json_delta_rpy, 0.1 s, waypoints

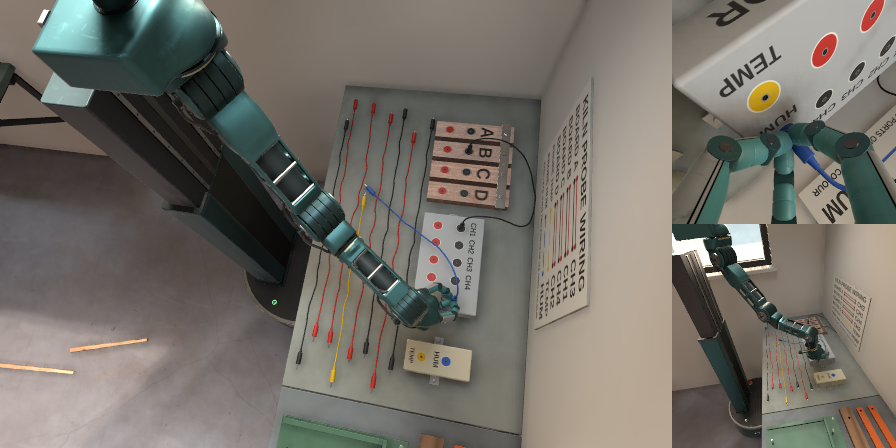R 553 -184 64, 57 40 -72, 57 43 70, 1, tips 0 -1 148, 11 6 152, -11 6 152. Base. Camera 482 -411 1247, -20 30 -93, 97 21 -14

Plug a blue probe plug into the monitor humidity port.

{"arm": {"position": {"x": 0.6, "y": 0.4, "z": 4.1}, "rotation": {"roll": -0.2, "pitch": 0.3, "yaw": -0.1}, "grip": 0.13, "thumb": {"thumb_x": 0.0, "thumb_y": -14.4, "thumb_z": 2.5}, "index": {"index_x": 7.4, "index_y": 4.3, "index_z": 0.0}, "middle": {"middle_x": -7.5, "middle_y": 4.3, "middle_z": -0.1}}}
